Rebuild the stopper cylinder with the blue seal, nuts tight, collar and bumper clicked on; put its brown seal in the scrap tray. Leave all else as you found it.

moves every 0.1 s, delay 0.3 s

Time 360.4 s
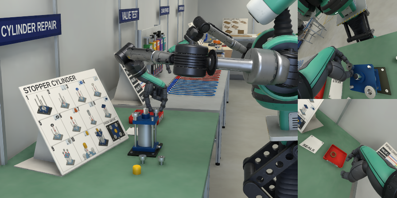C513 R530576716500600500402500520022t515522624i515573626m507544574r490540566l479539559e620563752 L508596630499600499406499465013t516472625i515435626m507455562r490457556l478459551e532544559

L500499500502443500500i500499500
L501499500502451500500m500500501r500500501l500500501e520478475
L501499500501456500500m500501505r500500503e517470486
L500500499501459501500t499500500m500502507r500501503l500502505
L500500499501461501500m499502508r500502507l500501503
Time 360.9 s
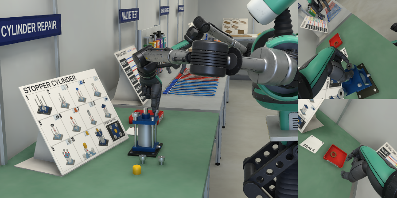C513 R530576716500600500402500520022t515522624i515573626m507544574r490540566l479539559e620563752 L508595629500600499488499401017t516475625i515431626m507455562r490457556l478459551e542538534

L501500500500462500500m499500506r500501504l501503504e503486504
L501500500499460500500m500499505r500500504l501502503e495502506
L500501500499455500500m500500502r500500502e487513512
L499500500500450501500m500500502r500500502
L500500500500445501500r500500502l500499501
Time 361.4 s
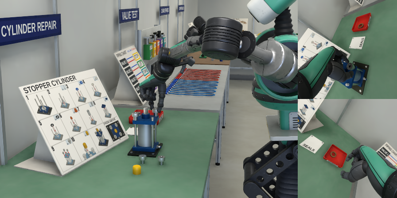C513 R530576716500600500402500520022t515522624i515573626m507544574r490540566l479539559e620563752 L508595629500600500560500420016t515475625i515431626m506457571r490459562l478460555e548526531

L500499501500441501500r500500502
L501500501499439500500r500501501l500499501e483489558
L501501501499439500500l500500501e488488560
L501502500499439500500
L502504499499439499500e496497553
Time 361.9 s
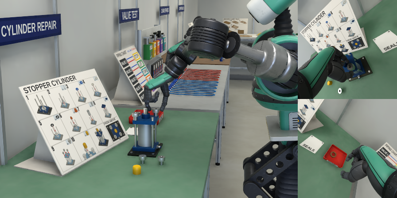C513 R530575716500600500402500520022t515522624i515573626m507544574r490540566l479539559e620563752 L508595629500600501600500501016t515475625i515431626m506457574r490459565l479461558e540527546

L502506499499440498500e502493550
L502503500499444499500e502499540
L502502501499464499500
hold
L501500499500498499500
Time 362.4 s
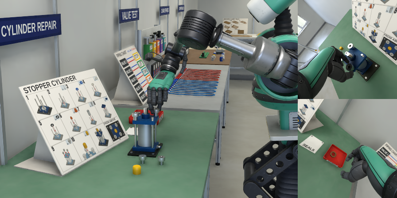C513 R530576716500600500402500520022t515522624i515573626m507544574r490540566l479539559e620563752 L508597629499600501543499590016t515475625i515432626m506457574r490460566l478461559e536522574

hold
Lt500497500i500504500
L500500501500501500500t500494500i500506500
L500500501500503500500i500506500
L500500500500507500500t500498499i500503499
